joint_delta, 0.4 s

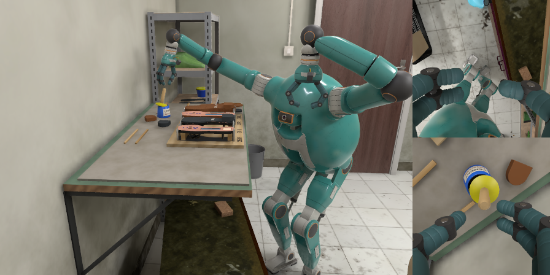R joints 126 101 -70 76 95 -108 -12, 497 -538 193, 18 -8 -98, 94 29 15, 35, tips 0 -26 145, 12 26 146, -12 26 146. L joints 128 92 -55 116 -54 115 16, 367 273 199, 0 0 -100, 65 -76 0, 35, tips 0 27 130, 12 -26 131, -12 -26 131. Torso joints 371. Base. Camera 1247 993 466, -52 -79 -33, -84 55 -1

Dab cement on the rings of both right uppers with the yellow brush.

R462516490541503554516500t500500500i500500500m500500500 L500500500500500500500500t500500500i500501500m500501500 B500500500
